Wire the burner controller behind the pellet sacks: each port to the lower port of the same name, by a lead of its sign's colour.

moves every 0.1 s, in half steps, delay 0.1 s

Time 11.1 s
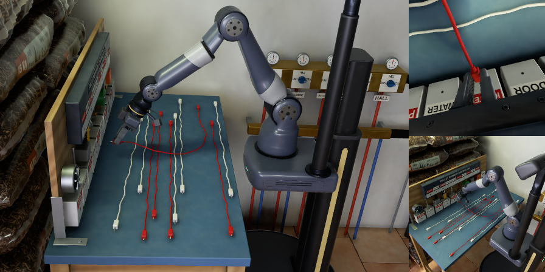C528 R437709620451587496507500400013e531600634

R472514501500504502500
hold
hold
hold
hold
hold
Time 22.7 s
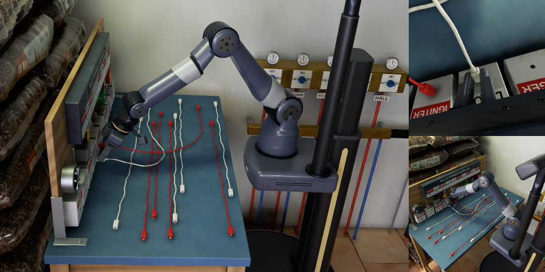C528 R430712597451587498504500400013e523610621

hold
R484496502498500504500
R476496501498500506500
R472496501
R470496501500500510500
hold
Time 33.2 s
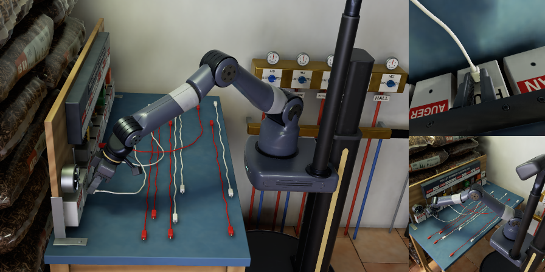C528 R430712551451587498504500400013e521625598

R502498504500500502500
hold
hold
R502498504500500502515
hold
hold
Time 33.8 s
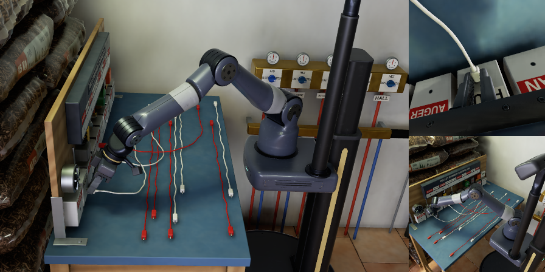C528 R430712551451587498504500400015e522624598

R502496500
R506492500
R522472501500494500500
R540450501500484500500
R552444497500474500500
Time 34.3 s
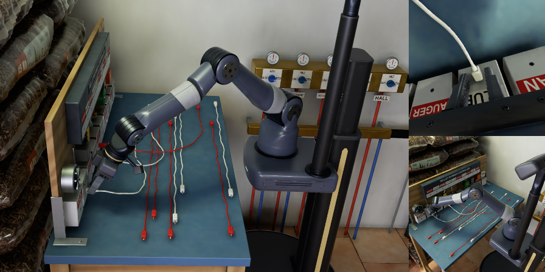C528 R432710551450587497506500400028e523622599

R556452495500466500500
R552462495500464500500
R550466497500462500500
R546472497500462500500
R544476497500462500500
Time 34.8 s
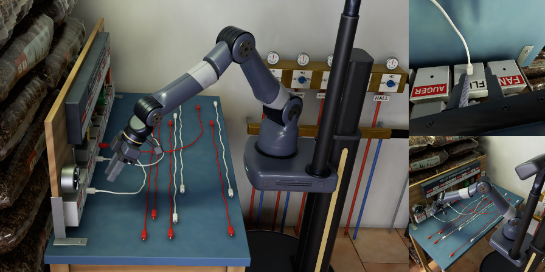C528 R446698550453586482536500407028e534607606

R542478495500462498500
R544478493500462498500
R544482495500462500500
R542486495500462500500
R542488493500462500500
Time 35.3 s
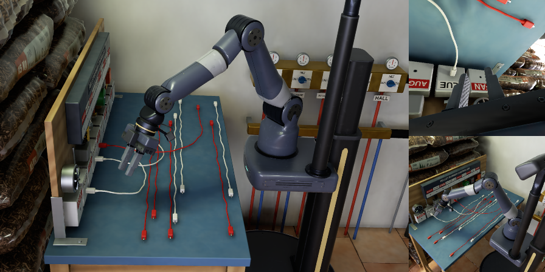C528 R458692548463587466567500426028e540600611

R540492491500462500500
R538498489500462500500
R536504489500462500500
R534510487500460500500
R532516487500462500500
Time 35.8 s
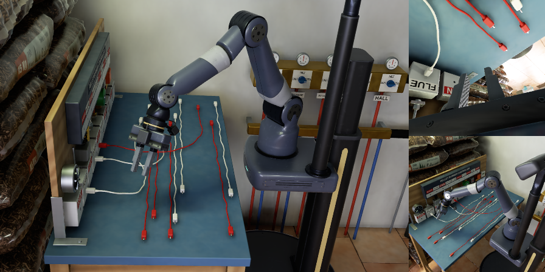C528 R468691545477587455589500454028e542598614

R532524485500462500500
R532532485500462500500
R530546487500462500500
R526562489500464498500
R518566494500472500500
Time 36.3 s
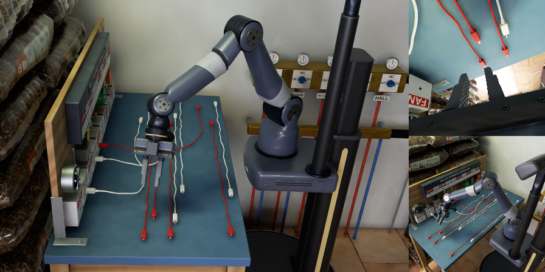C528 R477700540495587450599500489028e538602611

R512562498500482500500
R508538502
R502510502
hold
R500498502
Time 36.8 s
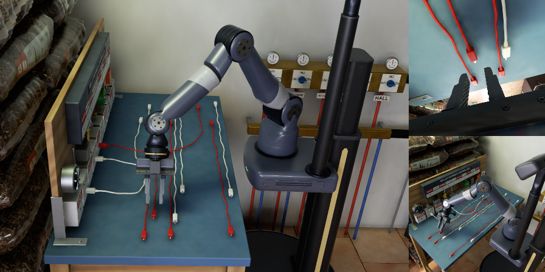C528 R480712539503587450600499504028e532608607

R500502502500500500494
R500520506
R500538510500500502500
R500544508
R500540504
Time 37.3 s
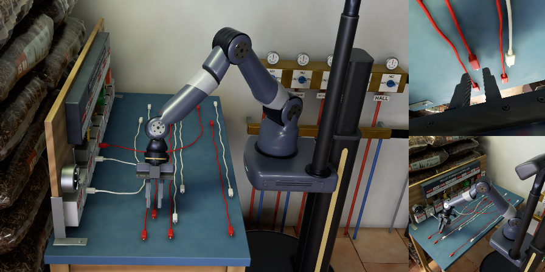C528 R479718540502587450600500504022e531610606

R500522502
R502506502
hold
R502498502498500500478
hold
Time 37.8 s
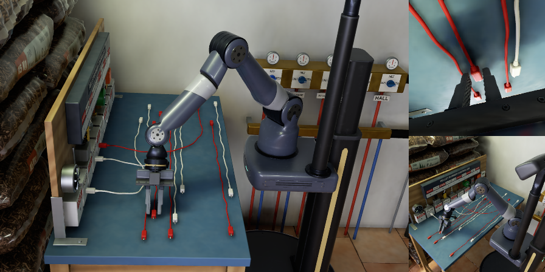C528 R479723540502587450600500504022e528612605

hold
hold
hold
hold
R500466502500504500500
R500436502500510500500
